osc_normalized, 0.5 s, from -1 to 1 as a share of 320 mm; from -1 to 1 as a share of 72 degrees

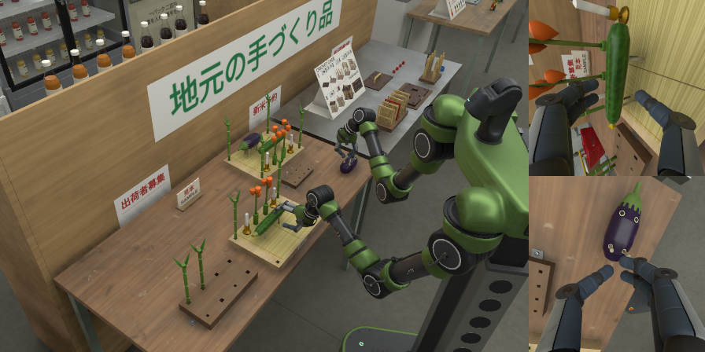R 325 -674 116, -12 -11 -99, -99 -1 12, 8, tips 0 -13 145, 12 12 146, -12 12 146. L 563 -213 117, 75 -34 -57, -50 26 -82, 51, tips 0 34 145, 12 -33 146, -12 -33 147. Base. Camera 466 1050 1372, 10 -76 -64, -99 -16 3

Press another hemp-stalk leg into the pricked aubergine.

[0.407, 0.133, -0.054, 0.016, -0.007, 0.006, 0.81, 0.000, 0.000, 0.000, 0.000, 0.000, 0.000, 0.000, 0.000, 0.000, 0.001, 0.000, -0.001, 0.000, 0.000, 0.000, 0.18, 0.000, 0.000, 0.000, 0.000, 0.000, 0.000, 0.000, 0.000, 0.000, 0.000, 0.000, 0.000]
